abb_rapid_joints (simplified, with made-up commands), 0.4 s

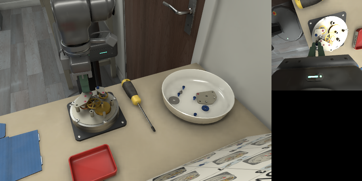R joints 1 34 96 0 50 -85, 503 -72 73, 0 0 -100, 100 -9 0, 8. Torso joints 460. Camera 975 -101 485, -68 27 -69, 36 93 1
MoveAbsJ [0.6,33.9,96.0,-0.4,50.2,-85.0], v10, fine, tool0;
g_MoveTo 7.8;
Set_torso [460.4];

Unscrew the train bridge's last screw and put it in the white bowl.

MoveAbsJ [0.6,33.9,95.9,-0.2,50.4,-137.6], v10, fine, tool0;
g_MoveTo 0.0;
